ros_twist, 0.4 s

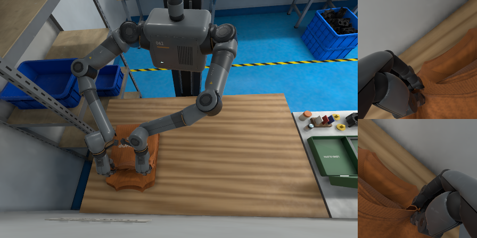R 654 -267 80, -9 -2 -100, 97 23 -9, 0, tips 16 43 121, 24 57 125, 6 57 124, -13 51 121. L 613 -97 84, -8 -2 -100, -97 -22 9, 0, tips 17 -43 121, 24 -58 125, 6 -58 125, -13 -52 121. Base. Camera 746 193 957, -45 -17 -87, -21 97 -8

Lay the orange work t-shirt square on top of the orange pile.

right_twist: {linear: {x: 0.010, y: 0.001, z: 0.051}, angular: {x: -0.04, y: 0.15, z: -0.02}}
right_gripper: {position: 0.000}
right_thumb: {thumb_x: 0.000, thumb_y: 0.000, thumb_z: 0.000}
right_index: {index_x: 0.000, index_y: 0.000, index_z: 0.000}
right_middle: {middle_x: 0.000, middle_y: 0.000, middle_z: 0.000}
right_ring: {ring_x: 0.000, ring_y: 0.000, ring_z: 0.000}
left_twist: {linear: {x: 0.016, y: 0.002, z: 0.049}, angular: {x: -0.03, y: 0.17, z: 0.00}}
left_gripper: {position: 0.000}
left_thumb: {thumb_x: 0.000, thumb_y: 0.000, thumb_z: 0.000}
left_index: {index_x: 0.000, index_y: 0.000, index_z: 0.000}
left_middle: {middle_x: 0.000, middle_y: 0.000, middle_z: 0.000}
left_ring: {ring_x: 0.000, ring_y: 0.000, ring_z: 0.000}
cmd_vel: {linear: {x: 0.000, y: 0.000}, angular: {z: 0.000}}
